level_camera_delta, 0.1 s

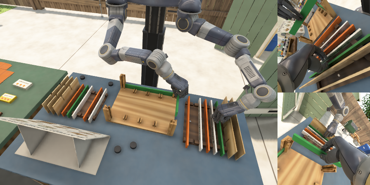R 211 579 530, 8 99 -8, 97 -10 -24, 3, tips 15 38 124, 23 56 126, 7 56 125, -10 42 56, -22 42 51. L 439 683 443, -1 98 -21, 97 -5 -24, 12, tips 15 -33 124, 23 -60 125, 6 -61 125, -10 -40 66, -22 -39 60. Base. Camera 749, 1 73 69, 100 -1 0

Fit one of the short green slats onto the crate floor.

R499506500500500500497t502520492i498489496m499491496r500500500l501499501 L500500500500500500499t500500500i500500500m500500500r500500500l501500499 B500500500
